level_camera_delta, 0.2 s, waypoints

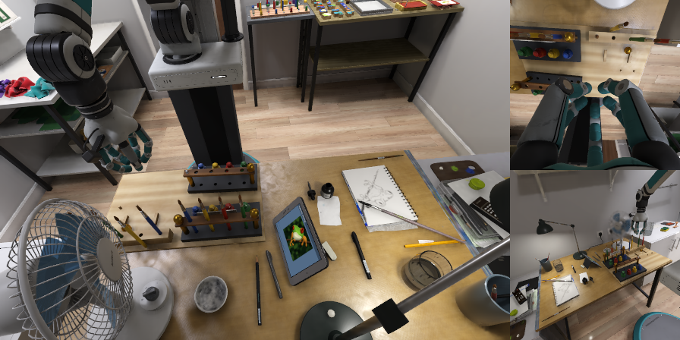R -328 405 394, 0 100 1, -67 -1 74, 27, tips 0 -22 147, 20 -7 147, 13 17 147, -12 17 147, -20 -7 147. Base. Camera 668, -5 76 65, 100 7 0

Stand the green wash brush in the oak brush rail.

R460500469500508500499t500500500i500500500m500500500r500500500l500500500 B500500500
